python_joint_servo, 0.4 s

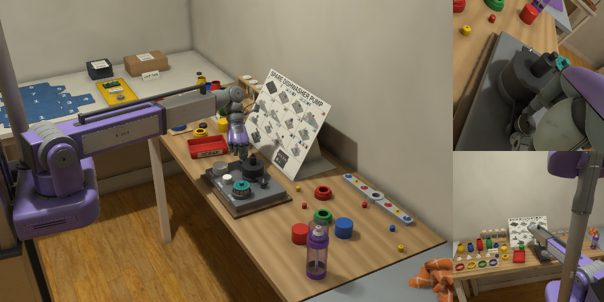R joints -22 86 187 -33 -104 118, 669 134 915, 0 0 -100, -16 -99 0, 6, tips 16 28 122, 16 66 123, 7 33 70, -8 28 65, -17 31 56. Torso joints 662. Base. Camera 207 -1366 1856, 22 84 -50, 96 -28 -5
arm.servo_j([-0.378, 1.502, 0.187, -0.568, -1.820, 2.053])
arm.gripper.move(0.006)
arm.move_thumb(0.016, 0.028, 0.122)
arm.move_index(0.016, 0.066, 0.123)
arm.move_middle(0.007, 0.033, 0.070)
arm.move_ring(-0.008, 0.028, 0.065)
arm.move_little(-0.017, 0.031, 0.056)
torso.move(0.662)
base.move(0.000, 0.000, 0.000)

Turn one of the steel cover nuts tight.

arm.servo_j([-0.380, 1.492, 0.105, -0.642, -1.369, 1.434])
arm.gripper.move(0.016)
arm.move_thumb(0.017, 0.022, 0.122)
arm.move_index(0.016, 0.073, 0.123)
arm.move_middle(0.007, 0.033, 0.076)
arm.move_ring(-0.008, 0.029, 0.070)
arm.move_little(-0.017, 0.030, 0.062)
